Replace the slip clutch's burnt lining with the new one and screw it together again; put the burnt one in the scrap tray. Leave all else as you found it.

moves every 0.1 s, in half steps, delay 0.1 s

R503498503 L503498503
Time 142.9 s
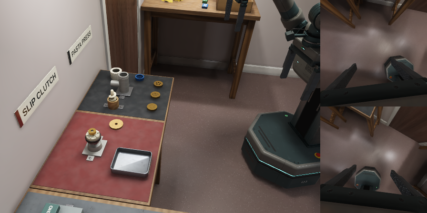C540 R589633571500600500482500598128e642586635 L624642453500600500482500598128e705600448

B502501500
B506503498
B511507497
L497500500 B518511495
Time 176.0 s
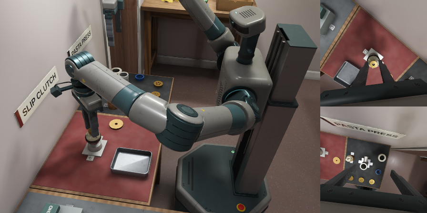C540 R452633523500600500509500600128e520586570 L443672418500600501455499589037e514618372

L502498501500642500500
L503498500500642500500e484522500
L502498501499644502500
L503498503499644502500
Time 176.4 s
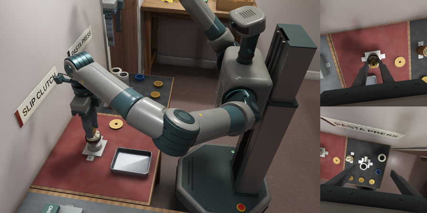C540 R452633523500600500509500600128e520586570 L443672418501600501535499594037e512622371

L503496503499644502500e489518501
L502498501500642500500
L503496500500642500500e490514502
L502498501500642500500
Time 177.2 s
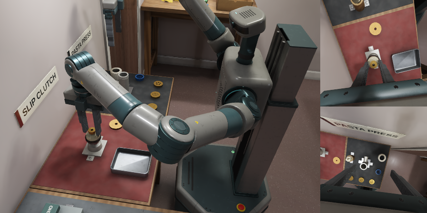C540 R452633523500600500509500600128e520586570 L443672418500600499590500456037e509628371

L503498503500644500500e492516501
L502498501500640500500
L502498501500606500500
L502496501500560500500
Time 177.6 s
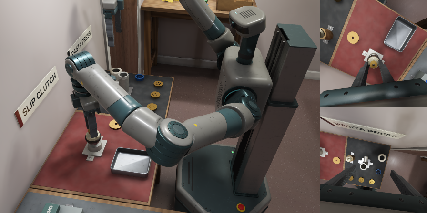C540 R452633523500600500509500600128e520586570 L443672418500600500532500405037e508631370

hold
L503496503499506502463
hold
hold
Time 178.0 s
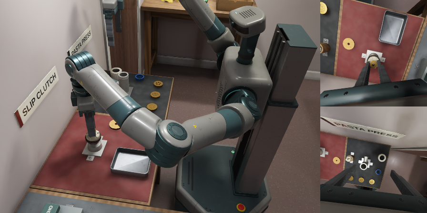C540 R452633523500600500509500600128e520586570 L443672418500600499522499402025e508631370

hold
L503498503500496500500
L503498503500462500500e506476505
L503498503500416500500
L503498503500380500500e509468508
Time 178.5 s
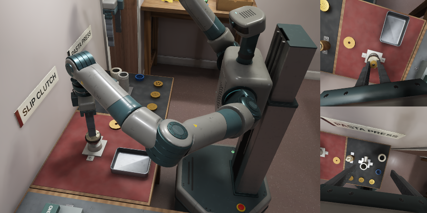C540 R452633523500600500509500600128e520586570 L443671418500600499539500408024e509628370

L504498501500362500500
L504498501500358500500e507476508
L504498501500356500500
L503498503500356500500
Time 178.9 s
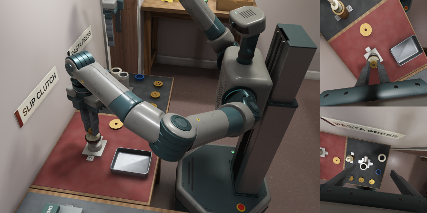C540 R452633523500600500509500600128e520586570 L443671418500600499593500464024e511624371

L503498503500356500500e505482507
L503498503500356500500
L503498503500356500500
L503498503500356500500e508480506
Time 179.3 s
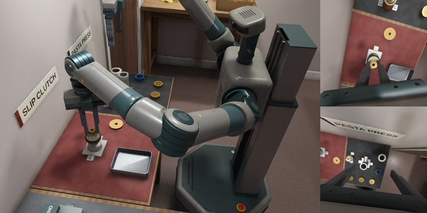C540 R452633523500600500509500600128e520586570 L443671418501600500589500546024e512621372

L503498503500356500500
L503498503500360500500
L503498503500364500500
L503498503500366500500
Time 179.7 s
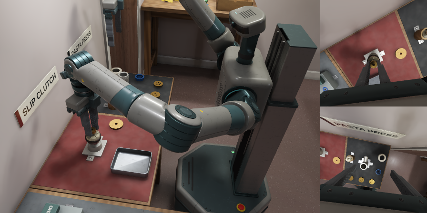C540 R452633523500600500509500600128e520586570 L443671418501600500527500596024e513618373

L503498503500362500500e505484507
L503498503500360500500
L503496503500358500500e508476509
L503496503500356500500
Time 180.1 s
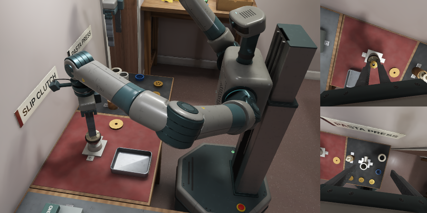C540 R452633523500600500509500600128e520586570 L443671418500600500450500586024e515615373

L503496503500356500500e510472513
L503496503500356500500
L503494503500356500500e509468517
L503494503500356500500
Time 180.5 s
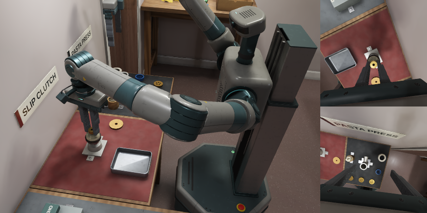C540 R452633523500600500509500600128e520586570 L443671418500600500402500520024e517610375

L503494503500358500500e509466520
L502494501499386502500
L502496501500430500500
hold
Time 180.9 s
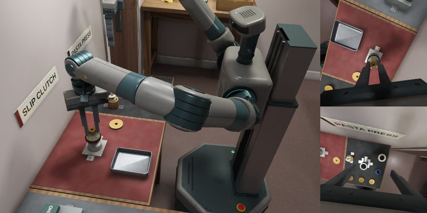C540 R452633523500600500509500600128e520586570 L443671418500600500411500454024e519605378

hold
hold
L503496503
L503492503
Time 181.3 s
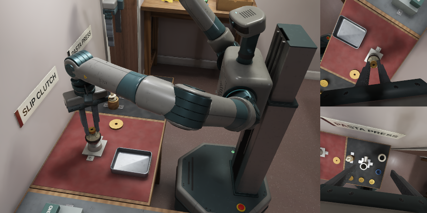C540 R452633523500600500509500600128e520586570 L443671418500600500413500450024e518605378

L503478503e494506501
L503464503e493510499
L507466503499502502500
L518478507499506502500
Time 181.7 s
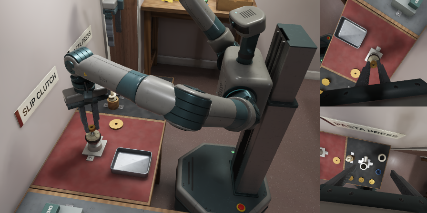C540 R452633523500600500509500600128e520586570 L443667418500600500413500451025e518606377

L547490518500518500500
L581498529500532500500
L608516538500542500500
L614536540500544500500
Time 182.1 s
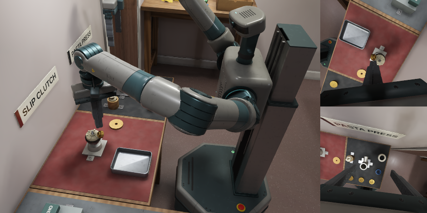C540 R452633523500600500509500600128e520586570 L454667422499600500407499464000e524607372

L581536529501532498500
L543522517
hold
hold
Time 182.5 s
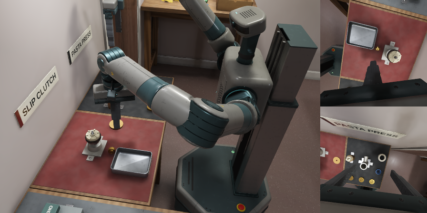C540 R452633523500600500509500600128e520586570 L464671426499600500403499477000e527609368

hold
L501506493500532500525
L497516485499564502500
L493524477499588502500
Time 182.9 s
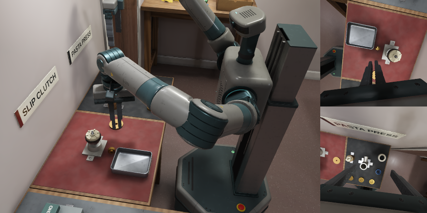C540 R452633523500600500509500600128e520586570 L463672425499600500400499492025e526611366

L492526475500596500500e489538481
L492524475498598499500e490534484
L493524477498598499500e491534485
L494524475499598502500e493536484
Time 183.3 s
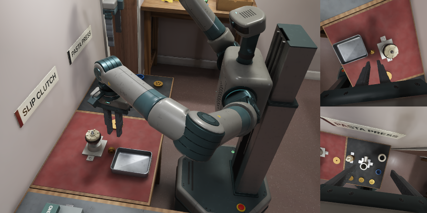C540 R452633523500600500509500600128e520586570 L462677420500600500411500546025e525618363

L493526474499598502500e494536485
L493524474499598502500e494534485
L492524475498598499500e492534488
L493520477500598500500e493530489
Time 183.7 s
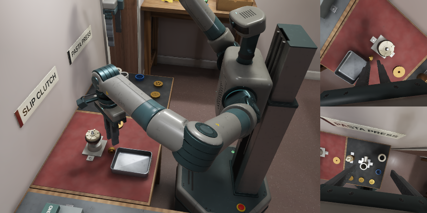C540 R452633523500600500509500600128e520586570 L460681416500600500451499587025e525624360

L493518477500592500500
L497514485499566502500
L499510492
hold
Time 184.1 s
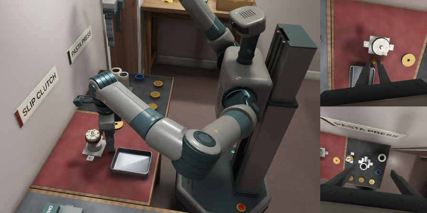C540 R452633523500600500509500600128e520586570 L459685412500600500491500600025e524627358

hold
hold
L500514503
L500528503
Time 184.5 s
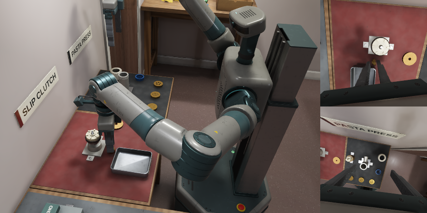C540 R452633523500600500509500600128e520586570 L459685412499600500491500600025e524628358

L500536503
L500530503
L500520503500500500500
L502512501
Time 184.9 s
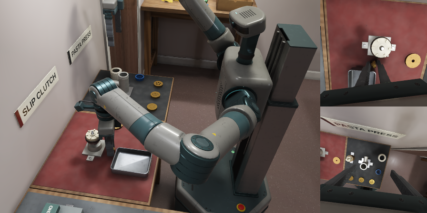C540 R452633523500600500509500600128e520586570 L459691413500600500491500600025e524630358

L502506501
hold
hold
hold
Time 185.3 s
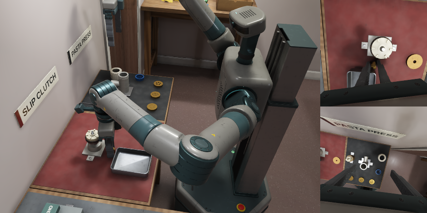C540 R452633523500600500509500600128e520586570 L459692412500600500491500600025e524631357

L503496503500500500475
hold
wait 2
L502492501
L502466501
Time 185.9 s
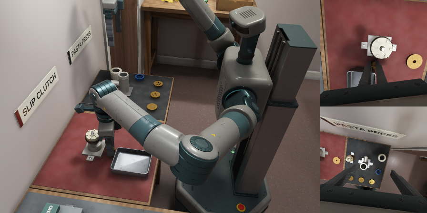C540 R452633523500600500509500600128e520586570 L459692413500600500491500600014e524631357

L505442504500504500500e498474512
L514444521500514500500e497474513
L526464541500526500500e493478515
L536486557498534499500e489486514
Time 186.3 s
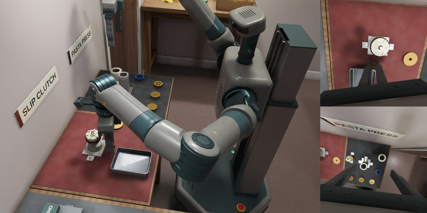C540 R452633523500600500509500600128e520586570 L460685414500600500496500600014e524627359

L538494561500538500500e487488516
L540498563500540500500
L538502558500538500500
L529514544500526500500
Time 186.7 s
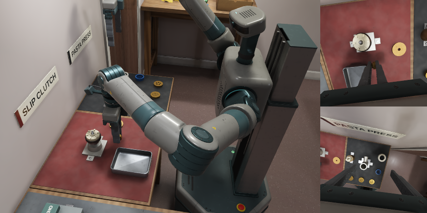C540 R452633523500600500509500600128e520586570 L466684424500600500518500598014e522625361

L516530525500514500500
L505538509
L503534503
L502524501
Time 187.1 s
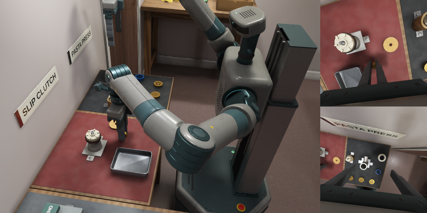C540 R452633523500600500509500600128e520586570 L468689428500600500526500596014e520627361

L502514501
L502506501500500500500
hold
hold
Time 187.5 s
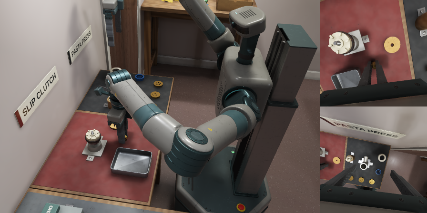C540 R452633523500600500509500600128e520586570 L468692428500600500526500596014e520628361

hold
hold
L502500501500500500523
hold
hold
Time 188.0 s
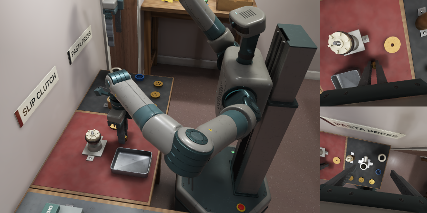C540 R452633523500600500509500600128e520586570 L468692428500600500526500596038e520628361

hold
L503492503
L503464503
L503438503500496503500e507472508
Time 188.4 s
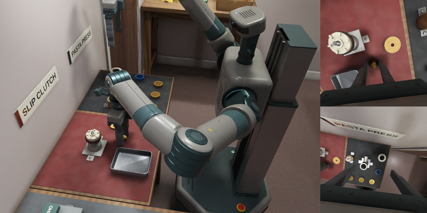C540 R452633523500600500509500600128e520586570 L468691428500600500526500596037e520628361

L503440503501470511500e518472499
L503462503502442522500e529478490
L505486504501420531500e530484488
L503494503498412534500e522478498
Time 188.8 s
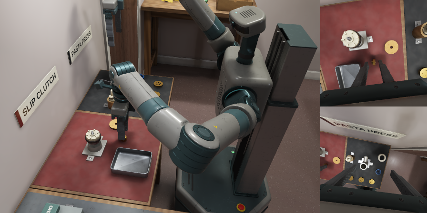C540 R452633523500600500509500600128e520586570 L468684428490600499500501600037e525624360

L503494505494410533500
L502494504489410532500
L501494506485410532500
L502494504482410529500e464434571
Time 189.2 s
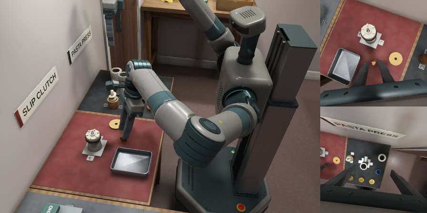C540 R452633523500600500509500600128e520586570 L468683429475596484450501587037e524617364

L503494503477410528500
L503494503474410526500
L504494501471410520500e437436624
L503498503472414516500
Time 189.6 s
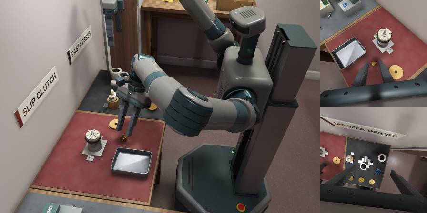C540 R452633523500600500509500600128e520586570 L468683429477588458413501550037e516605381

L504514501478438511500
L503530503
L503538500
L503536500
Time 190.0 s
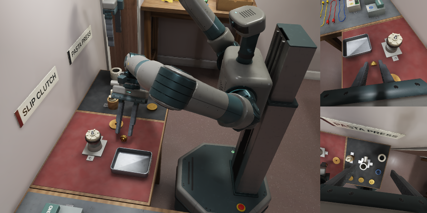C540 R452633523500600500509500600128e520586570 L469687429486582444403500525037e509603392

L503526500500500500500
L502516501
hold
L502502501
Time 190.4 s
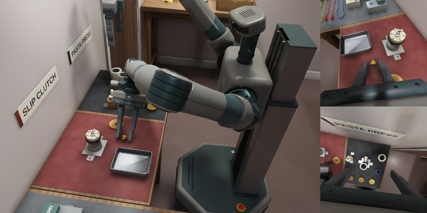C540 R452633523500600500509500600128e520586570 L469691429486582444403500524037e507605392

hold
hold
hold
L503498503500500500478
hold
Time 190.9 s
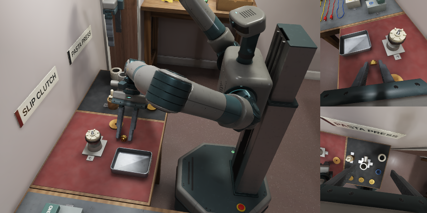C540 R452633523500600500509500600128e520586570 L469691429486582444403500525036e507605392

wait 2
L502496501
L502488501
L502482501503500500500
L503482503515500497500
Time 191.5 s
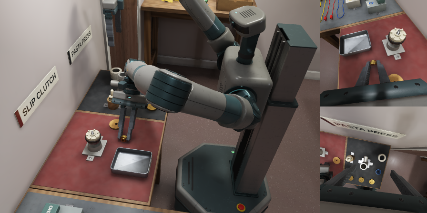C540 R452633523500600500509500600128e520586570 L469690429486582445403500525024e508604392

L503488503531500494500
L504494501542500490500
L504496501546500488500e540540414
L504496501547500489500
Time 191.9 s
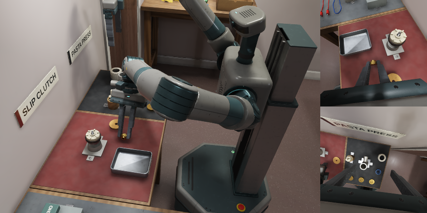C540 R452633523500600500509500600128e520586570 L469688429490591459403500525024e513609380

L505496504547500489500
L505496504547500489500
L505496504546500488500
L504496501546500488500
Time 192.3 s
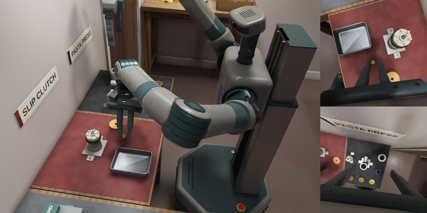C540 R452633523500600500509500600128e520586570 L470688429496599486403500525024e520617367

L504498501547500489500
L504496501547500489500
L506496502547500489500e532558451
L506496502547500486500
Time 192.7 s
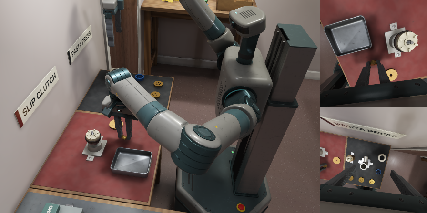C540 R452633523500600500509500600128e520586570 L470688429503599513403500525024e526628357

L503496503548500488500
L503496503547500489500
L503496503547500489500
L504496501546498488500
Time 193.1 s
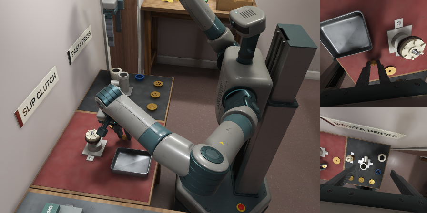C540 R452633523500600500509500600128e520586570 L470688429510591540403500525024e531638350

L504496501546498488500
L504496501547500489500
L504496501547500489500
L504496501548500488500e514540486
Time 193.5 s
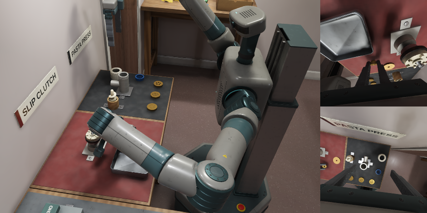C540 R452633523500600500509500600128e520586570 L471688429516576563403500524024e535647346

L504496501546500488500
L504504501532500492500
L504512501
L503514503
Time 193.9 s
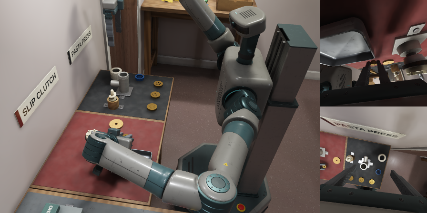C540 R452633523500600500509500600128e520586570 L471688429520558579403500524024e537652344

L503510503
L500506503
L502502501
hold
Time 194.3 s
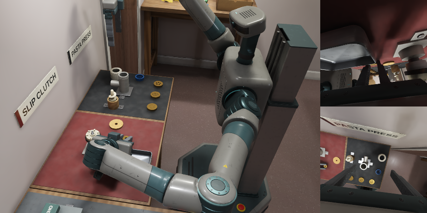C540 R452633523500600500509500600128e520586570 L471690429520557579403500524024e537652344

hold
L503498503500500500516
hold
hold
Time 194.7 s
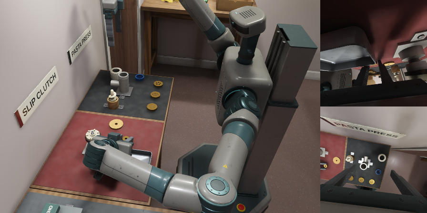C540 R452633523500600500509500600128e520586570 L471690429520557579403500524040e537652344

hold
L502496501497500500500
L502494501486500504500
L502490501471500507500
L502488501460500512500
